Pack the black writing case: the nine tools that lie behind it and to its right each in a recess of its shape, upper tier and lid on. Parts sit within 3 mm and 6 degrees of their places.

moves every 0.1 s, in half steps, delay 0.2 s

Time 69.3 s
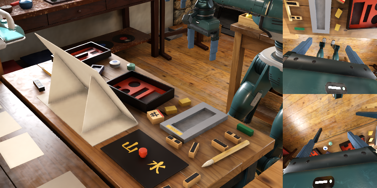C531 R534619637501600500550500414110e566565705 L550632534500600501449499586110e620589509

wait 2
R498500504500504500500
R498502510500510500500
R495504517498516499500
R494504524496522498500
R492506529497528497500
R492510534497534497500
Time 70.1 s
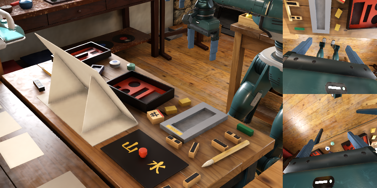C531 R533620640501600499541498409110e567567708 L550632534500600501449499586110e620589509

R493514538497540497500
R494516541496544494500
R495520543495548491500e516528533
R497526544495554491500
R500532541494556489500
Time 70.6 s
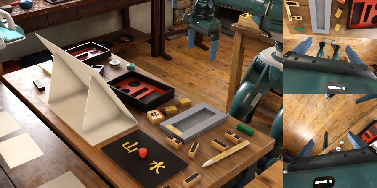C531 R531623649504600495509495401110e569573714 L550632534500600501449499586110e620589509

R502538538495558485500
R504546532495560481500
R509550525496562479500
R513554516497562477500
R517558507500560474500
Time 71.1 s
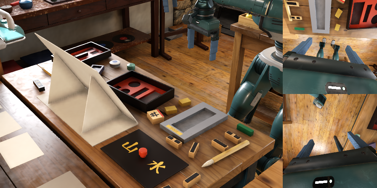C531 R532633659513598486457493410110e572585723 L550632534500600501449499586110e620589509

R518562493501558472500e493572510
R520562478500556470500e487582505
R517556466499550471500e483578495
R511544459499542476500e479564489
R506534455500532480500e477548484
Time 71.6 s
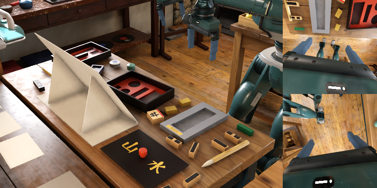C531 R537649656528592474415511448110e570609727 L550632534500600501449499586110e620589509

R502524449498526484500e474534480
R499520445499522487500e471524477
R501516442501520487500e470522474
R502514440503520488500e469518472
R503512441505518489500e468514469
